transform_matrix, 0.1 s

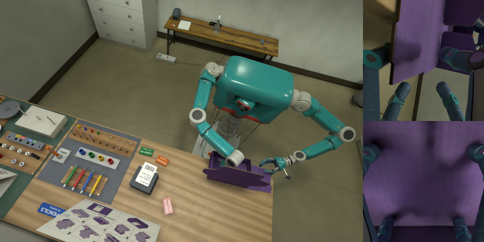R 507 0 14, 0 0 -100, 60 80 0, 116, tips 0 -65 123, 65 0 123, 0 65 123, -65 0 123. L 393 230 11, 53 -78 -34, 71 18 68, 49, tips 0 31 124, 32 0 123, 0 -31 123, -31 0 123. Base. Camera 920 -202 1077, -51 -12 -85, -36 93 8
right matrix: -0.800 0.600 0.004 0.507 0.600 0.800 0.001 0.000 -0.002 0.003 -1.000 0.014; gripper: 0.116; thumb: 0.000 -0.065 0.123; index: 0.065 0.000 0.123; middle: 0.000 0.065 0.123; ring: -0.065 0.000 0.123
left matrix: 0.462 0.714 0.526 0.393 0.601 0.184 -0.777 0.230 -0.652 0.676 -0.344 0.011; gripper: 0.049; thumb: 0.000 0.031 0.124; index: 0.032 0.000 0.123; middle: 0.000 -0.031 0.123; ring: -0.031 0.000 0.123
base: 0.000 0.000 0.000

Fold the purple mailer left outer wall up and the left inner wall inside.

right matrix: -0.800 0.600 -0.002 0.506 0.600 0.800 0.003 -0.001 0.003 0.001 -1.000 -0.005; gripper: 0.101; thumb: 0.000 -0.060 0.124; index: 0.062 0.000 0.124; middle: 0.000 0.064 0.123; ring: -0.058 0.000 0.125
left matrix: 0.463 0.719 0.518 0.399 0.602 0.174 -0.780 0.203 -0.651 0.672 -0.353 0.014; gripper: 0.050; thumb: 0.000 0.031 0.123; middle: 0.000 -0.032 0.123; ring: -0.032 0.000 0.123
